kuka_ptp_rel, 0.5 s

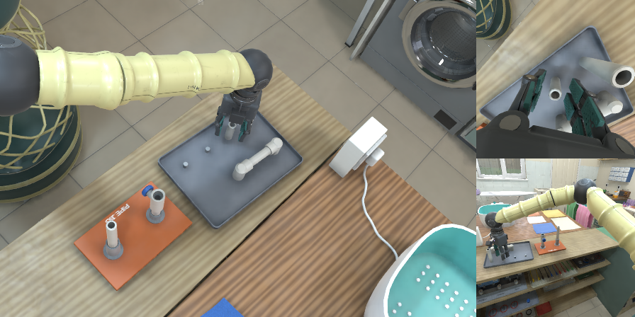R joints 112 20 56 85 -65 -68 -50, 836 -33 53, 0 0 -100, 97 23 0, 46. Torso joints 550. Camera 923 -694 1103, -3 49 -87, 90 40 19

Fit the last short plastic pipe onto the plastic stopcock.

PTP_REL {A1 0.03, A2 0.06, A3 -0.04, A4 0.05, A5 0.03, A6 0.02, A7 -0.04}
GRIP(0.0)
